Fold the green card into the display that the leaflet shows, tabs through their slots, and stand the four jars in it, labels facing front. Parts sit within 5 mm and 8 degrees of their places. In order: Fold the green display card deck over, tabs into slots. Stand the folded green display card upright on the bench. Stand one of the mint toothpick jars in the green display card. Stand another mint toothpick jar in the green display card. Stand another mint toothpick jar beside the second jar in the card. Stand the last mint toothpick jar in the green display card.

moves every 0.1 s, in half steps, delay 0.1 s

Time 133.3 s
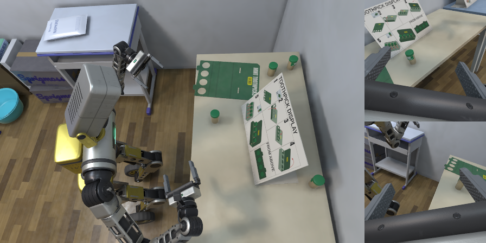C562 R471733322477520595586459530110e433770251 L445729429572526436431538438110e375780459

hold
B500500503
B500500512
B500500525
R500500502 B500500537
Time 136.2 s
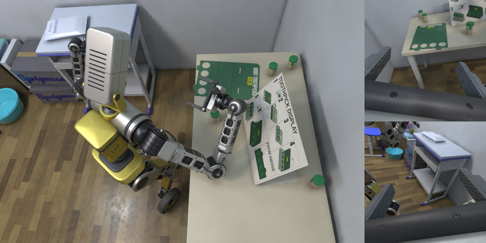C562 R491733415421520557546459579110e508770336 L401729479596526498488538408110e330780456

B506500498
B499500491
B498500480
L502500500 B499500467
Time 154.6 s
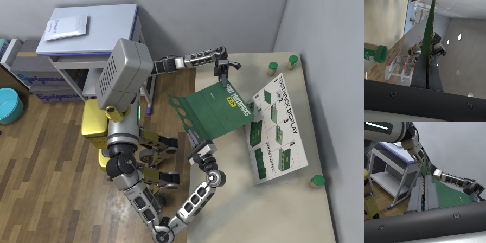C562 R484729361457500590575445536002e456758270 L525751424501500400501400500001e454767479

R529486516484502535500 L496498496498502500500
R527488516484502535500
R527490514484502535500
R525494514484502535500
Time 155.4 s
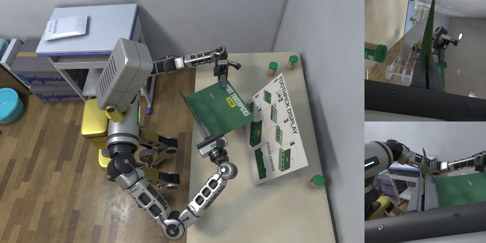C562 R494725366457499590590499543002e466752274 L524751423500500400501400500001e454767479

R519502509484500535500 L502498500
R519504509484500537500
R517506509482500537500
R517508509482500537500 L502496500498500498500
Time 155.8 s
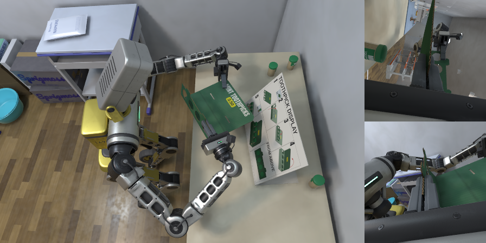C562 R499725369458499591586531540002e469750276 L524751423500500400501400500001e454767479

R518510507484500535500e510484503 L502494500500500496500
R518510507484500535500 L500492500502498494500
R516510507484500535500 L500488500503498490500
R515512509482500537500 L500484500503500486500
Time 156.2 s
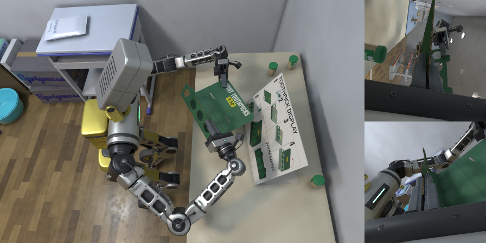C562 R502727370458499591576554536002e471747277 L524749423500503400496400497001e454766480

R516514507482500537500 L500480500505500484500
R514514507484500537500 L496478500507498480500
R514514505484500535500 L496476500510498477500
R514516507484502535500 L496472498512500473500
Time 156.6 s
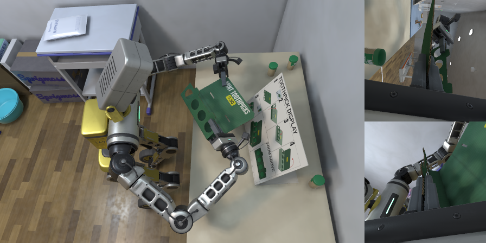C562 R506730372457500590558576528002e473746279 L524745423501509400482402491001e455764481

R512518505484502537500 L494470498512500471500
R510518505484502537500 L490470495514500469500
R510518505484502535500 L488470495514498469500e500492506
R510518503484502535500 L486470495514498467500
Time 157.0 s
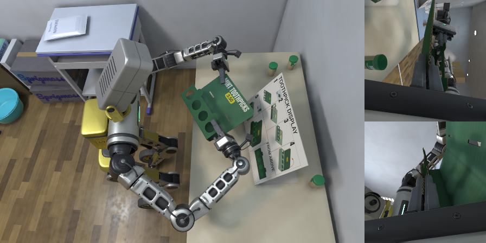C562 R508734373458500591536592517002e474745280 L522738422504518402461410482001e456761483

R508520503484502535500 L484470493514500465500
R506518502486502533500 L480470493516500465500
R504516500488502529500 L479470491516500465500
R502514500490502525500 L477472490516500463500
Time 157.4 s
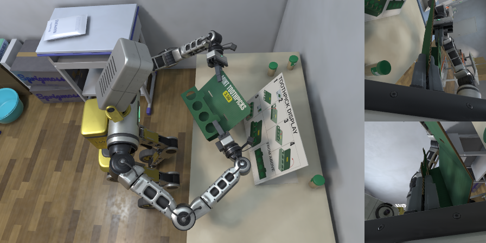C562 R509738373457500591514599506002e475745280 L518732420510528404440425472001e455758485

R502512500493502520500 L475474488516500463500
R502508500495502516500 L473476488516500463500
R502506500495502512500 L473478488516500463500
R502502500497502508500 L471480488514500463500
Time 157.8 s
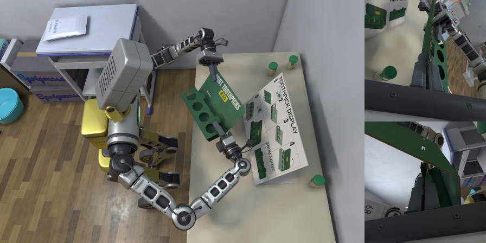C562 R509741373458500591502600501002e475745280 L512726418518536409423448464001e453756488

L471482486514500465500
L471486486514500467500
L473490488512500471500
R500500500502502502500 L484494493507500482500
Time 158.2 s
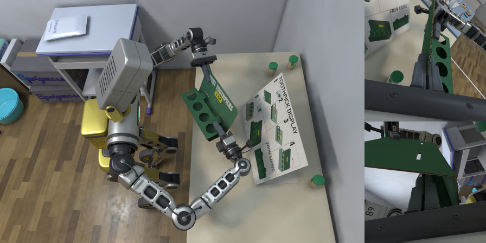C562 R509741373458500591501600500002e475745280 L506723415528540413413472459001e451755491

hold
L500500500
hold
hold
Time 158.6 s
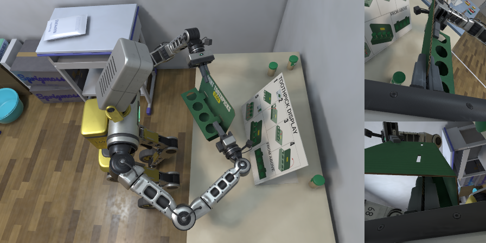C562 R509741373458500591501600500002e475745280 L505723414528541413412475459001e451754491

R504498500 L498498500500500496500
R506496500502502500500 L494498498502500494500
R506496500 L492498497503500492500
R506498500502502500500 L490498495503500490500
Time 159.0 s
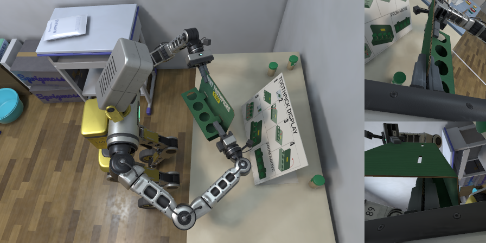C562 R510740374458500591501600500002e475745281 L504723414530541414411478459001e450754491

R506498502502502500500 L488496495505500488500
R506498502 L486496495505500486500
R506498502502502502500 L488498495505500488500
R508498503500502506500 L490498497503500492500
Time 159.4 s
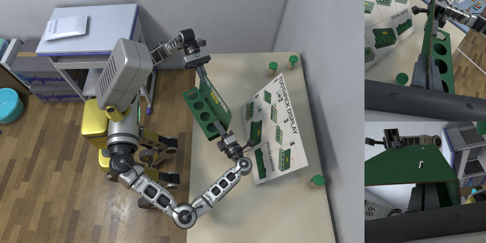C562 R511740374458500591502600501002e476744282 L502722413534542416410488458001e449754492

R510498503500502504500 L490498495503500490500
R508498503 L486498495505502486500
R506500502 L486498495505502488500
R506500500 L490500495503500490500
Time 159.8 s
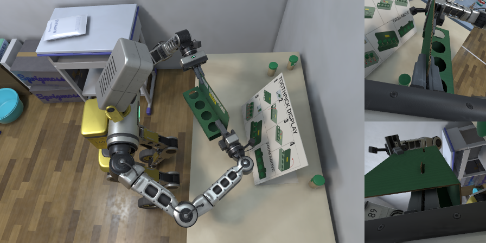C562 R512740375458500591500600500002e477744283 L499722412538542418410498457001e448753493

R506500500502502502500 L494500498
L496500500500502498500
hold
hold
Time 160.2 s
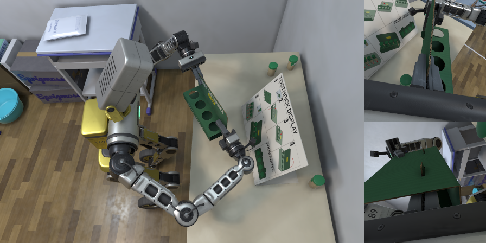C562 R512740375457500590500600500002e477744283 L499722412539542418410500457001e448754493

R500498498
R498498498
R496498496 L498500500
R494500496 L500500500500500500500
L500500500
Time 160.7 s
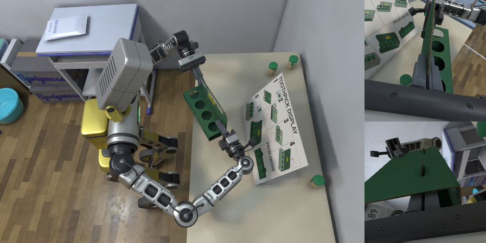C562 R512740375458500591500600500002e476744282 L499722411538542418409500458001e448754493

hold
hold
R502498500
R504498500500498500518
hold
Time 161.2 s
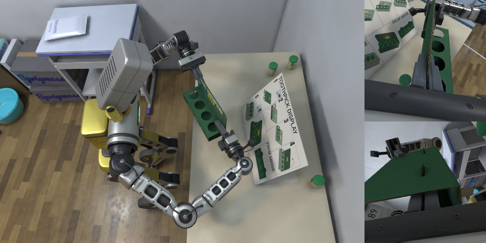C562 R512740374458500591500600500002e476744283 L499722411538542418409500458001e448754493

hold
hold
R502500496
R512500475
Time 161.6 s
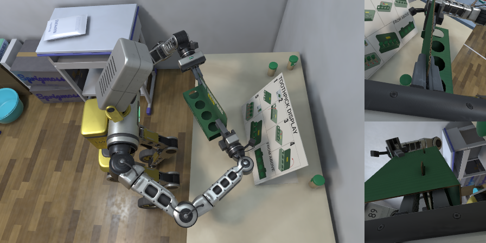C562 R512740374458500591500600500020e477744283 L499722411538542418409500458001e448754493

R523500447500502500505
R531500430
R533502422498502496511
R527506416489506483500e486474473
